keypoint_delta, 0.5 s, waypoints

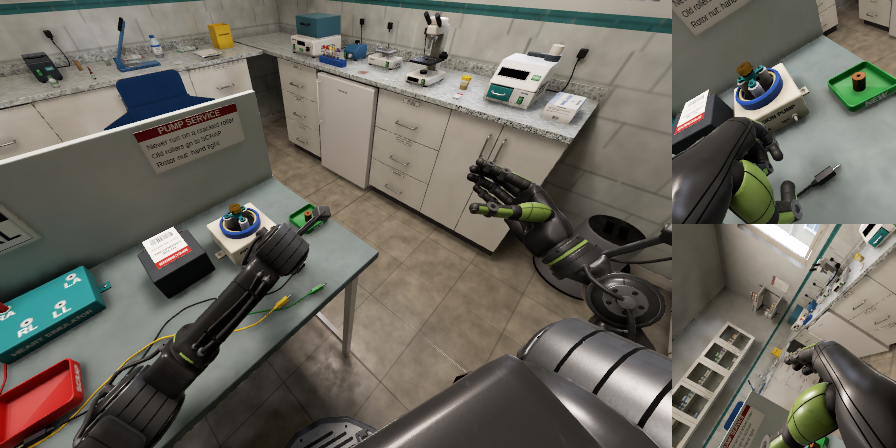R 231 250 333, -91 -17 38, 39 -3 92, 96, tips 15 -12 123, 21 106 124, 4 106 125, -13 107 122, -28 104 102. L -124 497 357, 13 98 14, 74 0 -68, 14, tips 17 -26 107, 17 -68 108, 6 -44 74, -10 -40 66, -21 -39 59. Base. Camera 556, 0 71 70, 100 0 0

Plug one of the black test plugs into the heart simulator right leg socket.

R500500500500500499500499499 L528569512502499508486499502t500500500i500500500m500500499r500500500l500500499 B500500500
